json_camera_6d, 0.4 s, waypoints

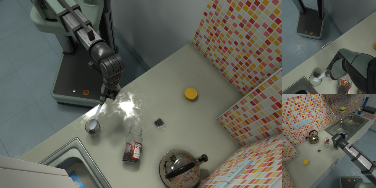R -167 35 1015, -43 83 35, 34 -21 92, 0, tips 15 39 124, 17 52 126, 6 45 64, -10 42 57. Camera 2004, 3 -36 -93
{"arm": {"position": [-0.167, 0.035, 1.015], "rotation": [-0.837, -0.513, 0.193, 0.338, -0.207, 0.918], "gripper": 0.000, "thumb": [0.015, 0.039, 0.124], "index": [0.017, 0.052, 0.126], "middle": [0.006, 0.045, 0.064], "ring": [-0.010, 0.042, 0.057]}}

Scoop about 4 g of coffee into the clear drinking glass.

{"arm": {"position": [-0.127, -0.001, 1.031], "rotation": [-0.861, -0.471, 0.195, 0.217, 0.006, 0.976], "gripper": 0.000, "thumb": [0.017, 0.047, 0.122], "index": [0.018, 0.044, 0.123], "middle": [0.006, 0.045, 0.064], "ring": [-0.010, 0.041, 0.058]}}
